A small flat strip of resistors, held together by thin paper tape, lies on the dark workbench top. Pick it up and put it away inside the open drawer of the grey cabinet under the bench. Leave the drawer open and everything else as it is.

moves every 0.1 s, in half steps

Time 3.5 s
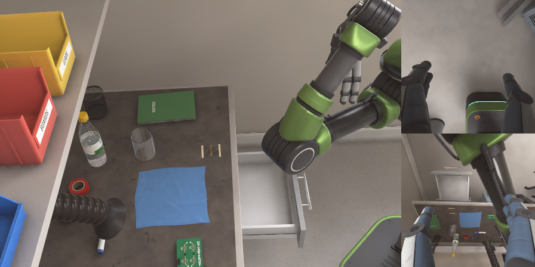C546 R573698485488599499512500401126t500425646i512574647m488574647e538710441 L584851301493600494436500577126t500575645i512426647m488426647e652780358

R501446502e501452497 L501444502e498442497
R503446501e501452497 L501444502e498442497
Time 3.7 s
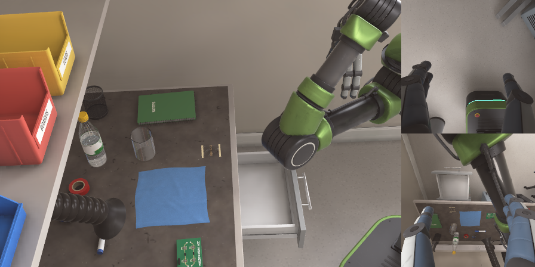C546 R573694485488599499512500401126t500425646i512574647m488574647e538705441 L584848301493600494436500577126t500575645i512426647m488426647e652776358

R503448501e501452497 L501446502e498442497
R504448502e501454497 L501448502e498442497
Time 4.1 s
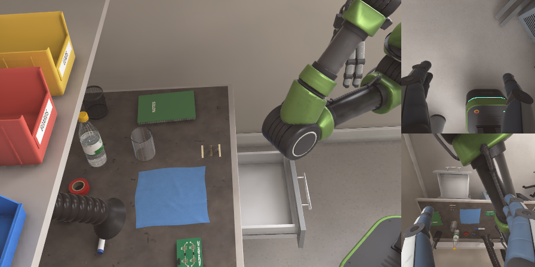C546 R573685485488599499512500401126t500425646i512574647m488574647e538697441 L584838301493600494436500577126t500575645i512426647m488426647e652767358

R501470502 L503468501e497452495
L501480502e497470495
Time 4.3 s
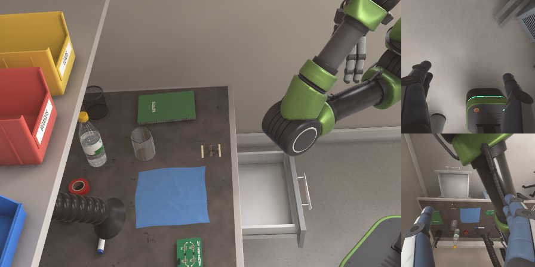C546 R573682485488599499512500401126t500425646i512574647m488574647e538694441 L584836301493600494436500577126t500575645i512426647m488426647e652763358

hold
hold
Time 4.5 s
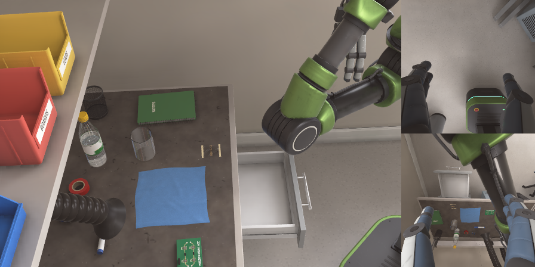C546 R573681485488599499512500401126t500425646i512574647m488574647e538693441 L584835301493600494436500577126t500575645i512426647m488426647e652761358

hold
R475506512511506502500t500506500i500494500m500494500
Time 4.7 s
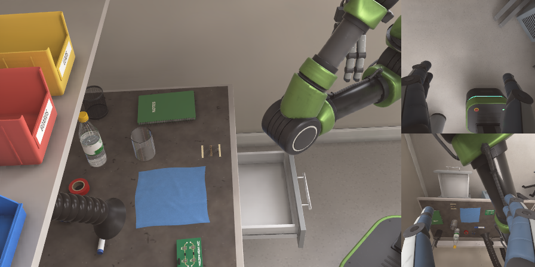C546 R573681485488599499512500401126t500425646i512574647m488574647e538693441 L584835301493600494436500577126t500575645i512426647m488426647e652762358

R445518522522512504500t500512500i500488500m500488500
R419532530531516506500
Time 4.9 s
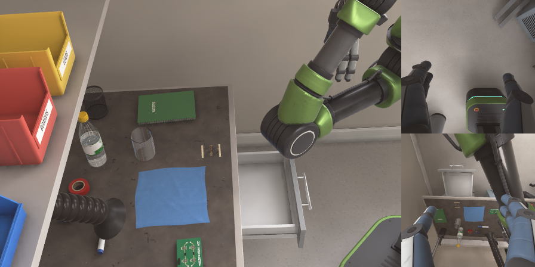C546 R568683487487599506508507401115t500433646i512565647m488565647e537698443 L584835301493600494436500577126t500575645i512426647m488426647e652762358

R410540534534516508500t500511499i500490499m500490499
R408548535534514511500t500511500i500489500m500489500
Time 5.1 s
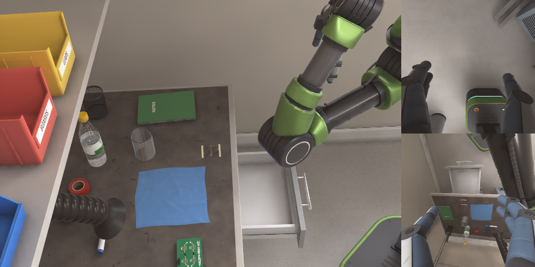C546 R560686490485597517503517402103t500439646i512560647m488560647e536709445 L584835301493600494436500577126t500575645i512426647m488426647e652762358

R411552536534512511500t500511500i500489500m500489500
R413558535532510512500t500512500i500488500m500488500
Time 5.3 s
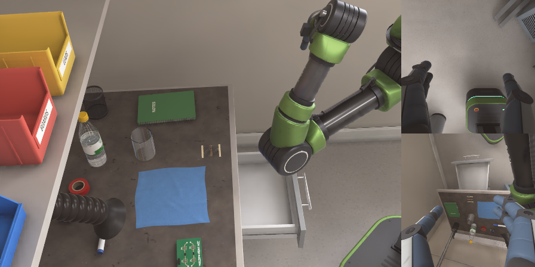C546 R552691493483595527499527404089t500446646i512553647m488553647e537721449 L584835301493600494436500577126t500575645i512426647m488426647e652762358

R414562534529506512500t500511498i500489498m500489498
R418568531527504511500t500511494i500488494m500488494
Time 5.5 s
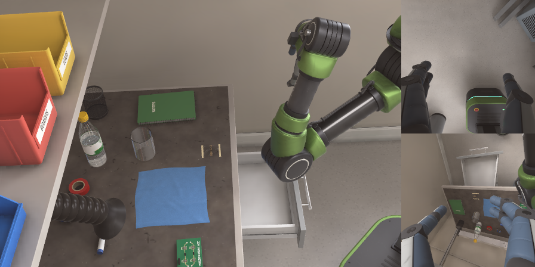C546 R544696496481592535496535406075t500453645i512545646m488545646e539732452 L584835301493600494436500577126t500575645i512426647m488426647e652762358

R421572529524500510500t500512488i500488488m500488488
R426582523518498509500t500510492i500493496m500493496
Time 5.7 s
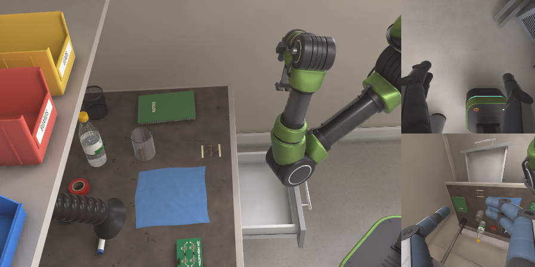C546 R538702499479589541495541409059t500461638i512537639m488537639e542743457 L584835301493600494436500577126t500575645i512426647m488426647e652762358

R433592519512496507500t500511498i500493499m500493499
R436598516506494506500t500504494i500496494m500496494
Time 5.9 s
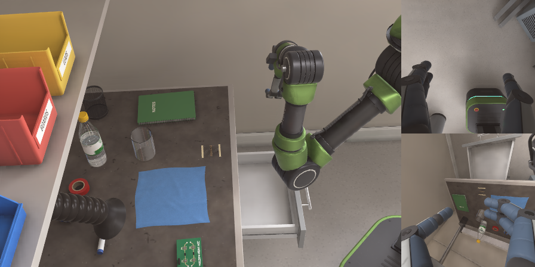C546 R533708500478587544495544410054t500465636i512536639m488536639e547753461 L584835301493600494436500577126t500575645i512426647m488426647e652762358

R439600517503492505500t500507498i500494497m500494497
R442600517503490505500t500497496i500502496m500502496
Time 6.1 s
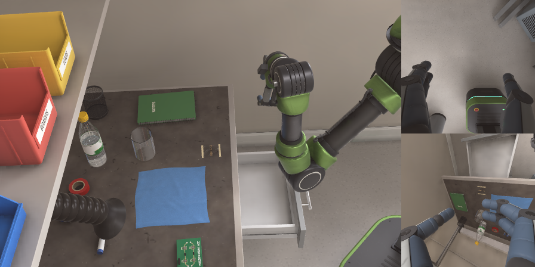C546 R526719501475586544497545411045t500469633i512531635m488531635e552761466 L584835302493600494436500577126t500575645i512426647m488426647e652762358

R445600518501490504500t500500499i500501500m500501500
R447600521499490506500t500507496i500495498m500495498
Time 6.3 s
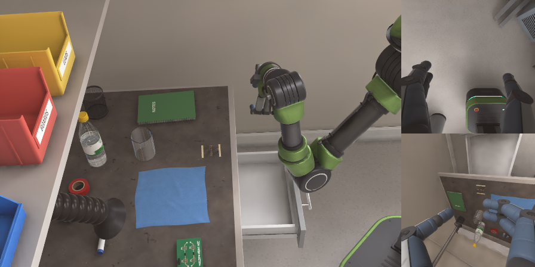C546 R521727503473586544499546411049t500467633i512533635m488533635e558768470 L584835302493600494436500577126t500575645i512426647m488426647e652762358

R450598522499490506500t500500499i500500499m500500499
R451598524496490505500t500505497i500496498m500496498
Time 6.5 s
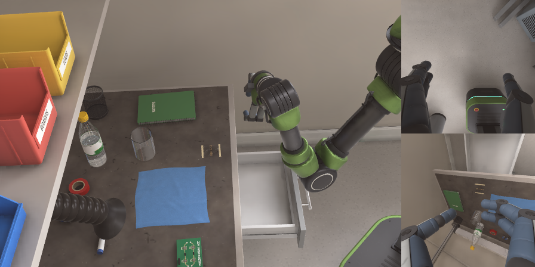C546 R517736505471585543501545411042t500471631i512530634m488530634e564774474 L584835302493600494436500577126t500575645i512426647m488426647e652762358

R454596524494490506500t500495499i500503497m500503497
R455594526493490507500t500496499
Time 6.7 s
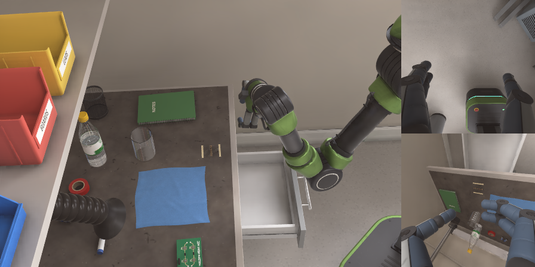C546 R512744507469586541503544410043t500470630i512530632m488530632e569778478 L584835302493600494436500577126t500575645i512426647m488426647e652762358

R455592526491490508500
R457592526488492508500
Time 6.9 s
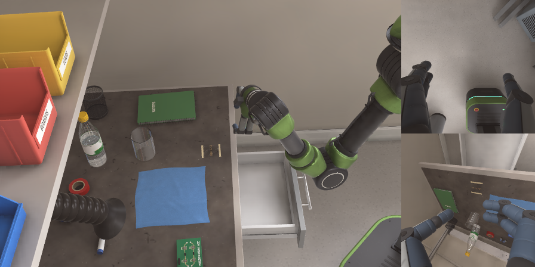C546 R508752509466586538504542409048t500467630i512532631m488532631e575781481 L584835302493600494436500577126t500575645i512426647m488426647e652762358

R457590526487494509500
R459590528484496508500
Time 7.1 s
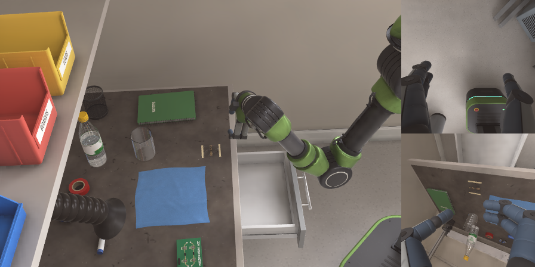C546 R504760511463587534505538408049t500467630i512533631m488533631e579784484 L584835302493600494436500577126t500575645i512426647m488426647e652762358

R459592525481498511500
R459592525478500510500
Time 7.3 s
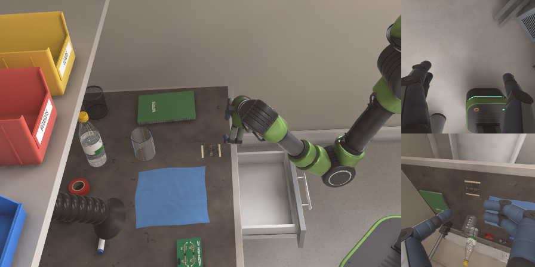C546 R501767513461587529504533406049t500467630i512533631m488533631e582785486 L584835302493600494436500577126t500575645i512426647m488426647e652761358

R461594524476502511500
R464596522471506510500
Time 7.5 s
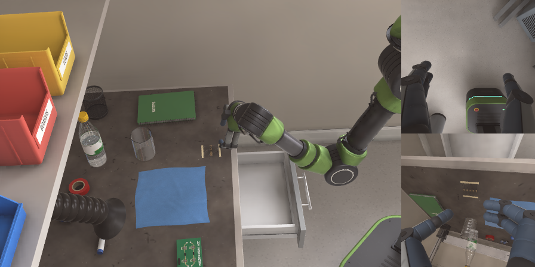C546 R497775515459588523503526404049t500467630i512533631m488533631e585787488 L584835302493600494436500577126t500575645i512426647m488426647e652761358

R469592518470508508500
R479566512477506506500
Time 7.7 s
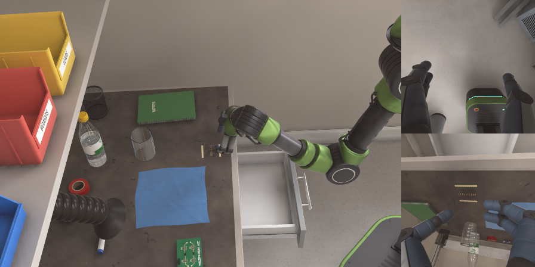C546 R494784516457589516500518402049t500467630i512533631m488533631e587787490 L584835302493600494436500577126t500575645i512426647m488426647e652761358

R490534507
hold
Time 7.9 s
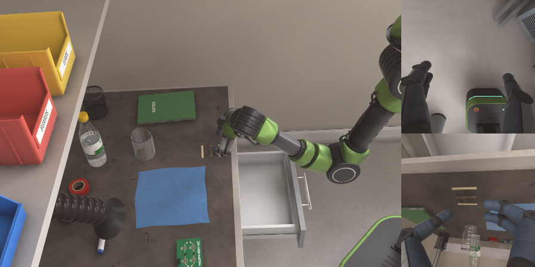C546 R493786516457589514499514401049t500467630i512533631m488533631e588788491 L584835302493600494436500577126t500575645i512426647m488426647e652761358

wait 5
R503496501
hold
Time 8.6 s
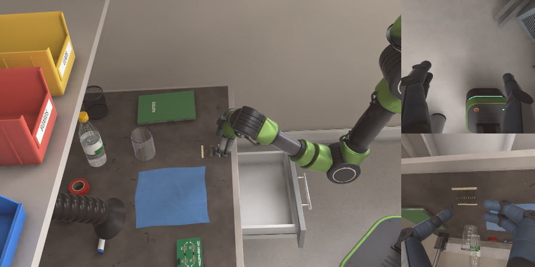C546 R493786516457589513499514401049t500467630i512533631m488533631e588788491 L584835302493600494436500577126t500575645i512426647m488426647e652761358

hold
hold
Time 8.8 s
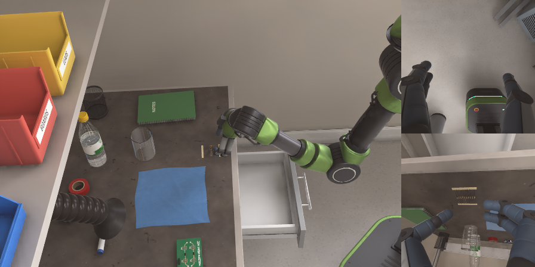C546 R493786516457589513499514401049t500467630i512533631m488533631e588788491 L584835302493600494436500577126t500575645i512426647m488426647e652761358

R490502509497500488500
R477506516494500473500
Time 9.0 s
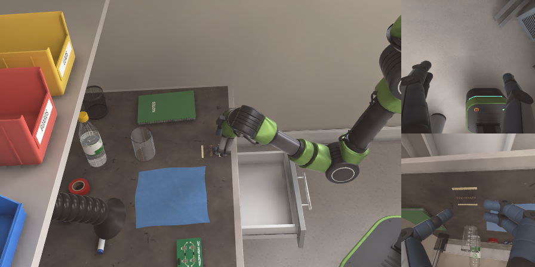C546 R492786517460591513500514401049t500467630i512533631m488533631e587787491 L584835302493600494436500577126t500575645i512426647m488426647e652761358

R472514519491500462500
R474520515492500460500
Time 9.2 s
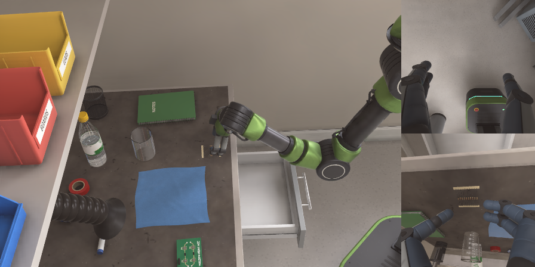C546 R490787518468594511500512401049t500467630i512533631m488533631e581785492 L584835302493600494436500577126t500575645i512426647m488426647e652761358

R482524512491500458500
R487526509492500460500
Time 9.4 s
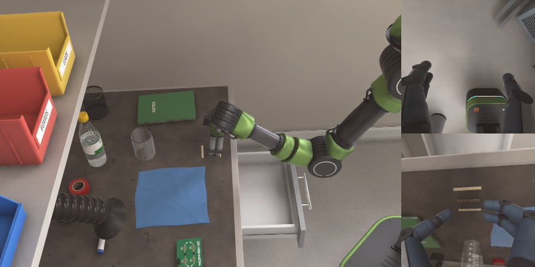C546 R488791519482598508502509400049t500467630i512533631m488533631e574782493 L584835302493600494436500577126t500575645i512426647m488426647e652761358

R492530506491500462500
R495534503493500468500
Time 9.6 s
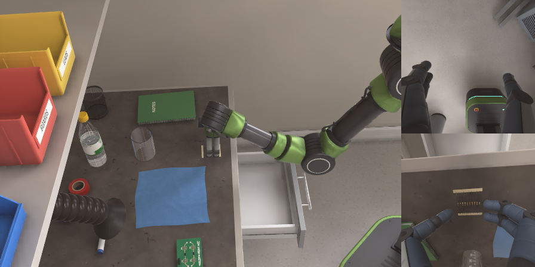C546 R488793520493600506503506400049t500467630i512533631m488533631e570779494 L584835302493600494436500577126t500575645i512426647m488426647e652762358

R498532501
R501528502
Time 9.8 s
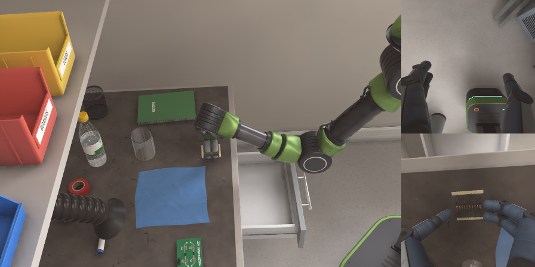C546 R488796520499600505503505400049t500467630i512533631m488533631e567777494 L584835302493600494436500577126t500575645i512426647m488426647e652762358

R503528501499500498500
R503526501
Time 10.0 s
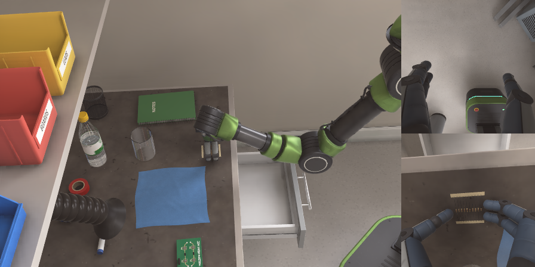C546 R488799520500600505503505400049t500467630i512533631m488533631e568778494 L584834302493600494436500577126t500575645i512426647m488426647e652762358

R502518499
hold
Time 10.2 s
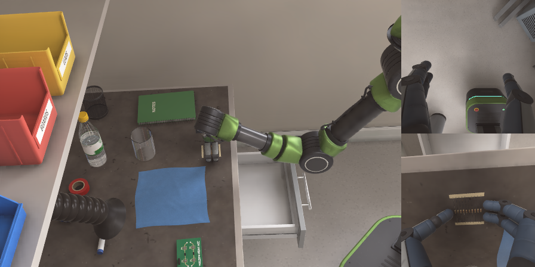C546 R488799520499600504503504400048t500467630i512532630m488532630e568778494 L584835301493600494436500577126t500575645i512426647m488426647e652761358

R501512502
Ri500501502m500501502
hold
Ri500501503
Rt500505500i500495501m500495501
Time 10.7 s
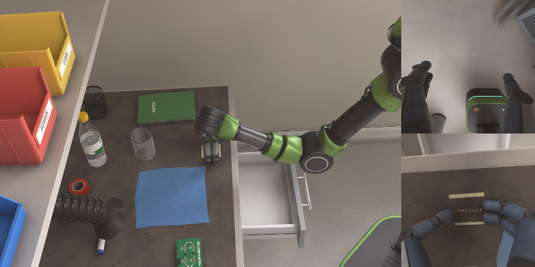C546 R488799520499600504503504400048t500467630i512532630m488532630e568778495 L584835301493600494436500577126t500575645i512426647m488426647e652761357

hold
hold
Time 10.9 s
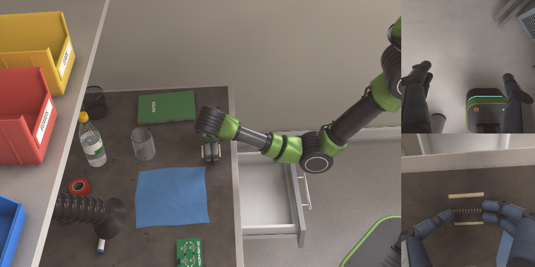C546 R488799519499600504503504400043t500469630i512530630m488530630e568778494 L584835301493600494436500577126t500575645i512426647m488426647e652761357

Rt500505500i500495501m500495501
Rt500505500m500495501
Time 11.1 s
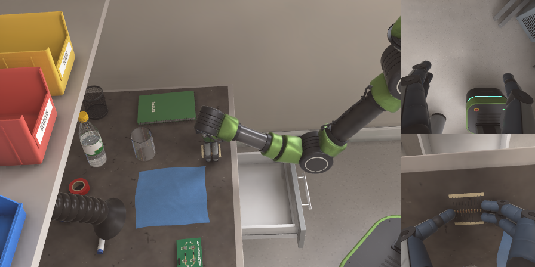C546 R488799520499600504503504400041t500471630i512528630m488528630e568778494 L584835301493600494436500577126t500575645i512426647m488426647e652761357

Rt500505500i500495501 L501498502
Rt500505500i500495501m500495501
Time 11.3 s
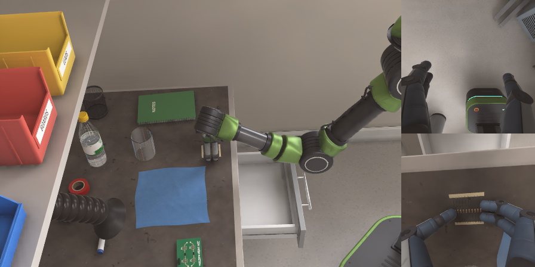C546 R488799520499600504503504400037t500472630i512527630m488526630e568778494 L584835301493600494436500577126t500575645i512426647m488426647e652761358

Rt500505500
Rt500505499i500495500m500500501
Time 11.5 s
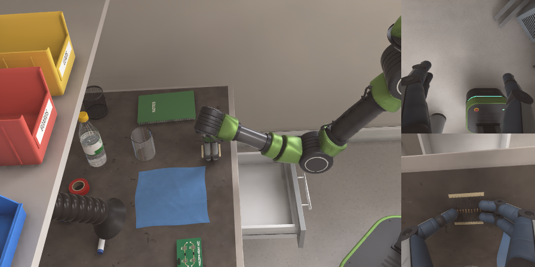C546 R487799520499600504503504400034t500474630i512525630m488525630e568778494 L584835301493600494436500577126t500575645i512426647m488426647e652761357

Rt500505499i500495500m500501500
Rt500501500
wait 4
Rt500502499i500499500m500499500
Rt500504498i500497499m500497499
Rt500507497i500495499m500496499
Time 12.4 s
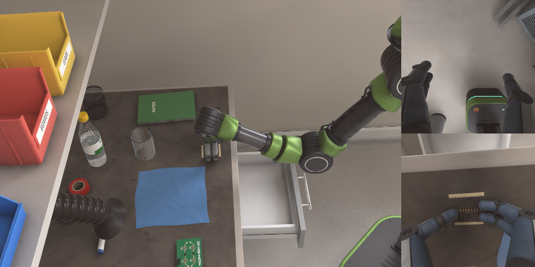C546 R487799520499600504503505400034t500475629i512525630m488525630e568778494 L584835301493600494436500577126t500575645i512426647m488426647e652761357

R503504501m500495499
R503490501
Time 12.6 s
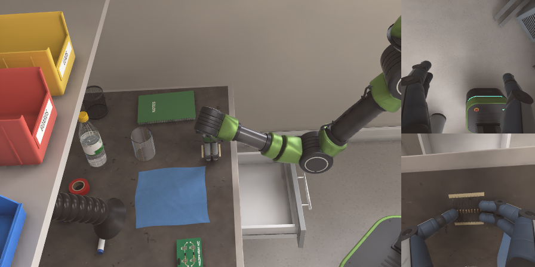C546 R488799520499600504503504400033t500475629i512525630m488525630e568778494 L584835301493600494436500577126t500575645i512426647m488426647e652761357

R506472501500498500500
R508446502502496503500
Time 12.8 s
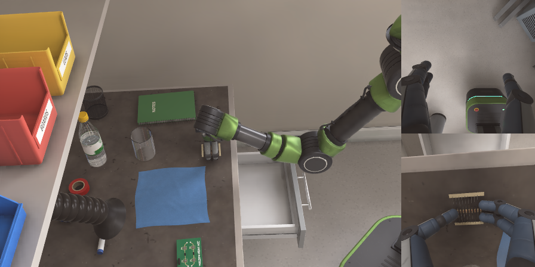C546 R488797520500600504504504400033t500475629i512525631m488525630e567778494 L584835302493600494436500577126t500575645i512426647m488426647e652762358

R510442501
R507458500 L503498501
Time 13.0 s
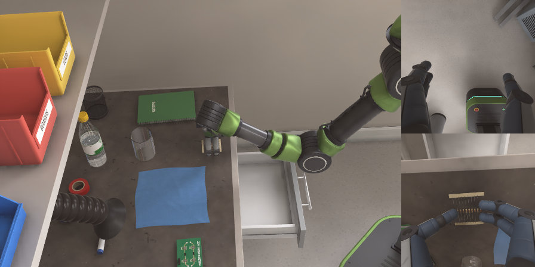C546 R488792520498600505505505400033t500475629i512525631m488525630e567777494 L584834302493600494436500577126t500575645i512426647m488426647e652762358

hold
hold
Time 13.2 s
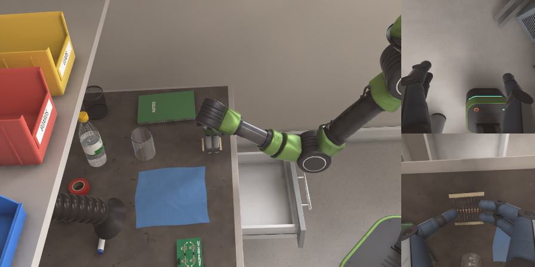C546 R489791520498600505505505400033t500475629i512525631m488525630e566777494 L584834301493600494436500577126t500575645i512426647m488426647e652761358

hold
R503498501
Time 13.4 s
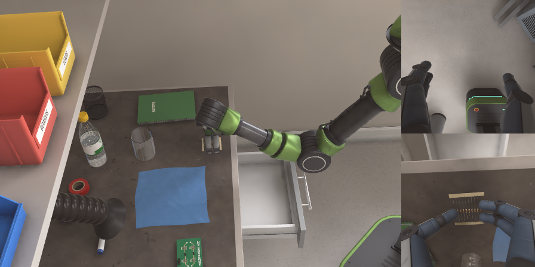C546 R488791520498600505505505400033t500475629i512525631m488525630e566777494 L584834301493600494436500577126t500575645i512426647m488426647e652761358

R508494502499498503500
R534476501504492509500
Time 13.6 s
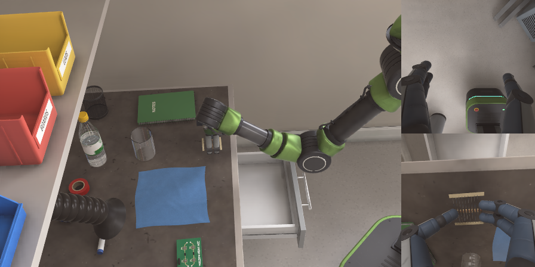C546 R489790520497600505505505400033t500475629i512525631m488525630e567777494 L584834301493600494436500577126t500575645i512426647m488426647e652761358

R565460504508484519500
R594458504513476527500
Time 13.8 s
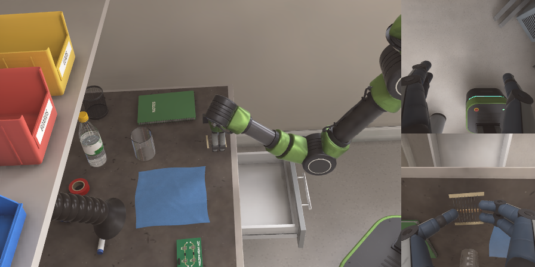C546 R494787520491599507510508401033t500475629i512525631m488525630e571780494 L584834302493600494436500577126t500575645i512426647m488426647e652761358

R611472507516472530500
R618494507517472532500
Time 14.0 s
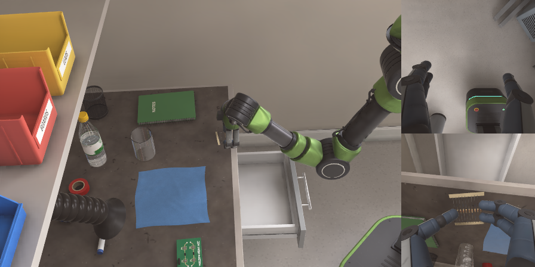C546 R503785521481598511517514403033t500475629i512525631m488525630e581785493 L584834302493600494436500577126t500575645i512426647m488426647e652761358

R620516506518472531500
R613546506519474528500
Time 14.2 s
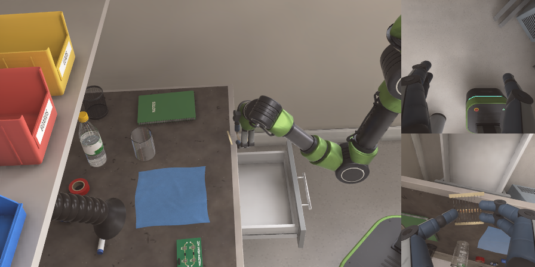C546 R513787522471595514523521405033t500475629i512526631m488525630e596790493 L584834302493600494436500577126t500575645i512426647m488426647e652761358

R603574506516478523500
R583602505510486515500
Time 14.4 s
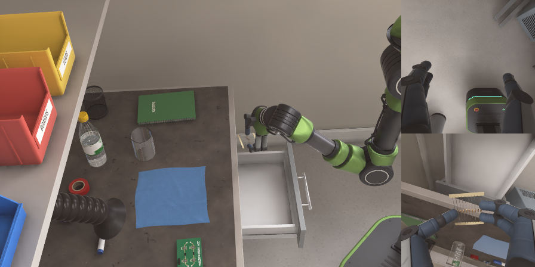C546 R521793522464592516528527408033t500475629i512526631m488525630e614792491 L584834301493600494436500577126t500575645i512426647m488426647e652761357

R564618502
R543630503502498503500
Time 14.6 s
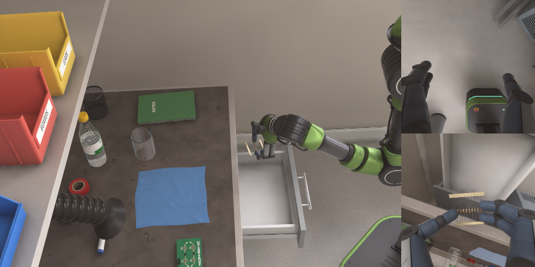C546 R526803523462591517529529409033t500475629i512526631m488525630e628792490 L584834301493600494436500577126t500575645i512426647m488426647e652761357

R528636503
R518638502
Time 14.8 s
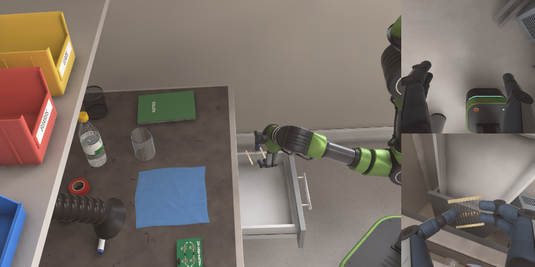C546 R528815523462591517529529409028t500478628i512523630m488523630e636791489 L584835301493600494436500577126t500575645i512426647m488426647e652761357

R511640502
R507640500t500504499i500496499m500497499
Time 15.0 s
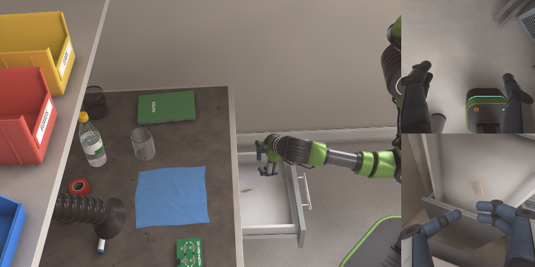C546 R529826523462591517529529409023t500481627i512521629m488521629e640790489 L584834301493600494436500577126t500575645i512426647m488426647e652761357

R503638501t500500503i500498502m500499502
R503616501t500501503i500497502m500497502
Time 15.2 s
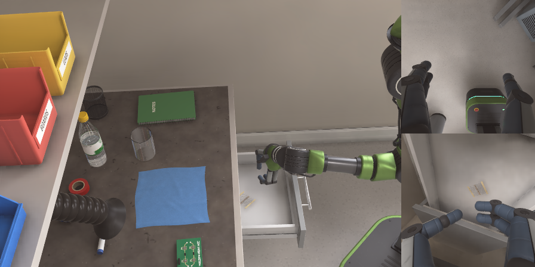C546 R529838523462591517529529409021t500482628i512519630m488520630e641790488 L584834301493600494436500577126t500575645i512426647m488426647e652761357

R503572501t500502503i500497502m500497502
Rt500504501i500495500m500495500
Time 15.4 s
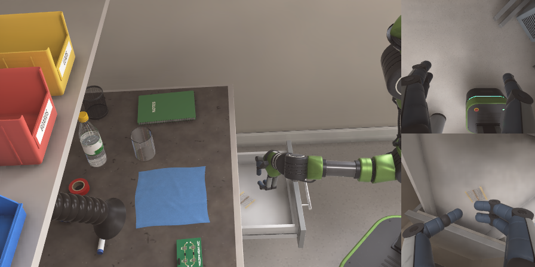C546 R529844523462591517529529409018t500483630i512517631m488518631e641790488 L584834301493600494436500577126t500575645i512426647m488426647e652761357

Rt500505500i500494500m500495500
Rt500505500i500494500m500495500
